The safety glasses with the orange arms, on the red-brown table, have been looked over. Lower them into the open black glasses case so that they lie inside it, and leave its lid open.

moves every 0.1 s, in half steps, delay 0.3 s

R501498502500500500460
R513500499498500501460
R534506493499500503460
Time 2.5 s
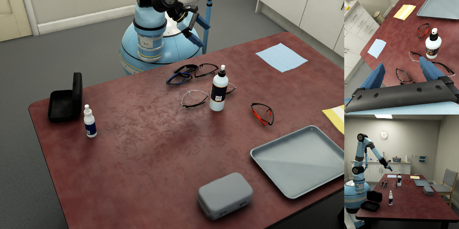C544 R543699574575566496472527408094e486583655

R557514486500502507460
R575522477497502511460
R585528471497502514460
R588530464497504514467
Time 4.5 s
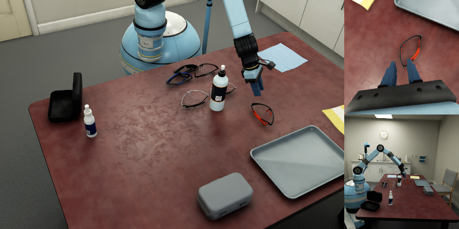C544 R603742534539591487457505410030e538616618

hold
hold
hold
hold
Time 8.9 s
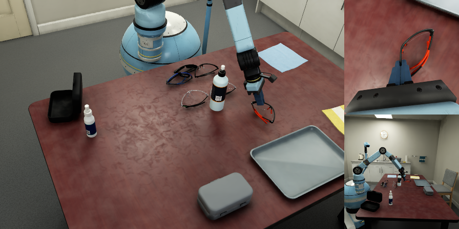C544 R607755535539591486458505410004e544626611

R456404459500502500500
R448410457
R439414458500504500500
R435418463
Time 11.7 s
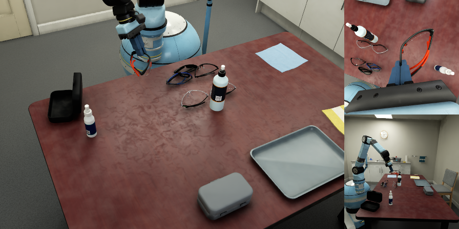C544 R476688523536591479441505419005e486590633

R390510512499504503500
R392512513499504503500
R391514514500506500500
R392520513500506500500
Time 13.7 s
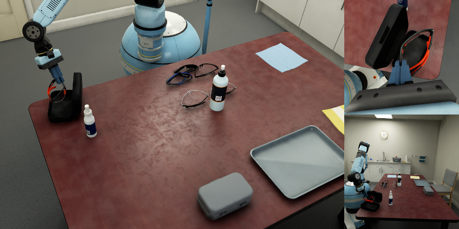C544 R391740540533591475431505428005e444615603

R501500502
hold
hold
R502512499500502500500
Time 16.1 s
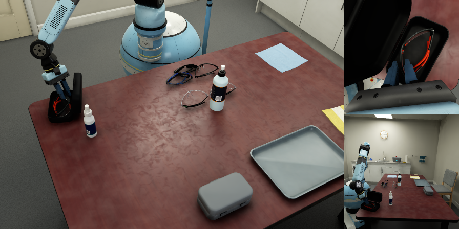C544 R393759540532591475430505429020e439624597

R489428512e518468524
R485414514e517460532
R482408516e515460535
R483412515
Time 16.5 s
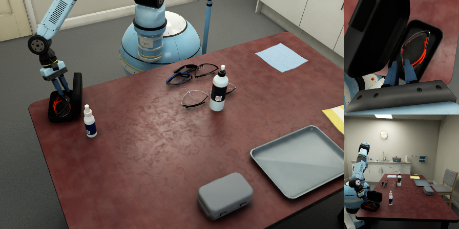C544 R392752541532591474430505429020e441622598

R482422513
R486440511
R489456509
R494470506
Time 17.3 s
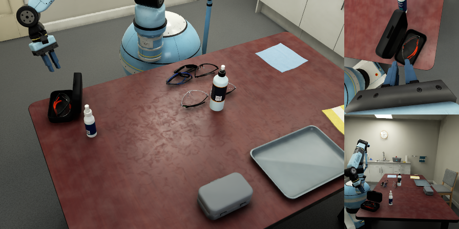C544 R386726546532591474430504429020e445609610

hold
hold
hold
hold
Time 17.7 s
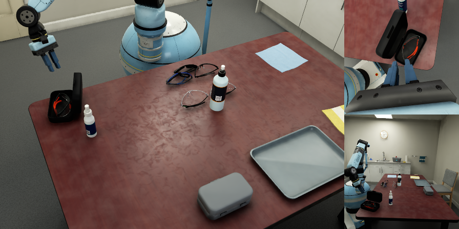C544 R386726546532591475430505429020e445609610

hold
hold
hold
hold
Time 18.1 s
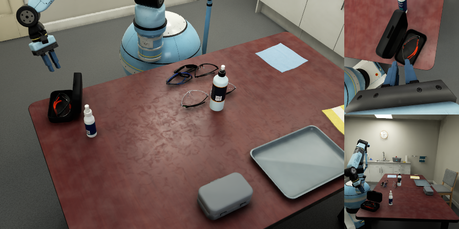C544 R387726546532591475430505429020e445609610

hold
hold
hold
hold
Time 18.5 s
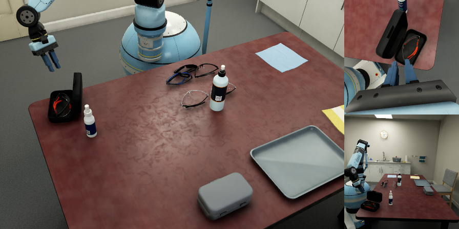C544 R387726546532591475430505429020e445609610

hold
hold
hold
hold
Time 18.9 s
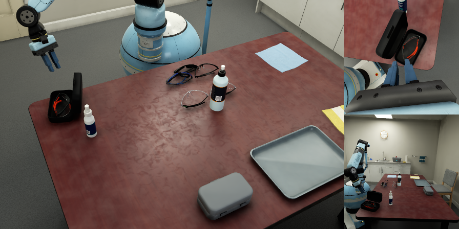C544 R387726546532591475430505429020e445609610

done
